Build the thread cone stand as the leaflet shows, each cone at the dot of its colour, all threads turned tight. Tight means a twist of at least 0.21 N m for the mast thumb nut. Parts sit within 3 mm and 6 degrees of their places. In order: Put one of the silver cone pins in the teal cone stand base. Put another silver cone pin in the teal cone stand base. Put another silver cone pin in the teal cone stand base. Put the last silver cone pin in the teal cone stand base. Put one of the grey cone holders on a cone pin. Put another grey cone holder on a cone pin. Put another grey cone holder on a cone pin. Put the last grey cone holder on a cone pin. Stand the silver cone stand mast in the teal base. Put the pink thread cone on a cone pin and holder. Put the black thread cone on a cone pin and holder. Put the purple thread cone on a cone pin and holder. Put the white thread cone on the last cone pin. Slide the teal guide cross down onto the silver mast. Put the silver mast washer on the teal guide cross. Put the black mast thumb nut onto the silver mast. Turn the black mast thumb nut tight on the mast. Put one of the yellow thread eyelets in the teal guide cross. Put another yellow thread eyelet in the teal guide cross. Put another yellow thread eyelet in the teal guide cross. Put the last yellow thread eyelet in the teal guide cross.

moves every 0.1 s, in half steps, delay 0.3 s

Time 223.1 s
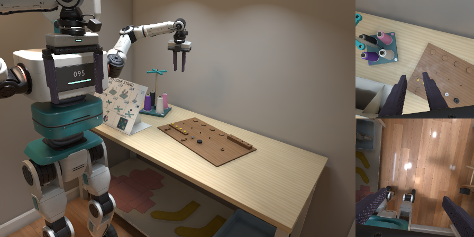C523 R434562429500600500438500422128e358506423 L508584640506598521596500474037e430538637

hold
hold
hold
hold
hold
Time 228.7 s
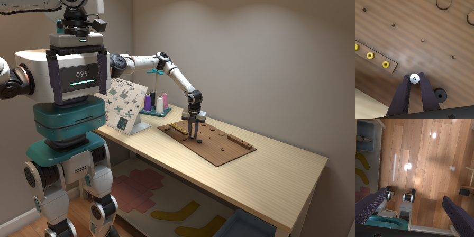C523 R436561427500600500438500422128e362506419 L531669589505598520597500475021e479568621

L471408574500460502500e440452534
L469408578500458502500
L469408580500458502500
L467408580500460502500
L467408580502460502500
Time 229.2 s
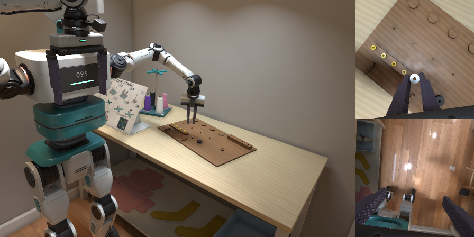C523 R436561427500600500438500422128e362506419 L527647601501598520600500495021e468556628

L469408578502458500500e448476512
L469408578500458500500
L469408580500458502500
L467408580502458502500
L465412580502458502500e474456490
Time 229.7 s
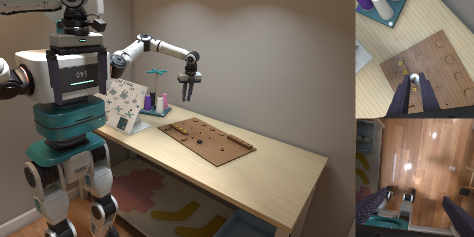C523 R436561427500600500438500422128e362506419 L518621623493598519594500535021e451546633

L457424584502456500500e474454488
L449438586502452500500e474458486
L441456584500446500500e476462486
L435470582500438500500
L429484583502434500500
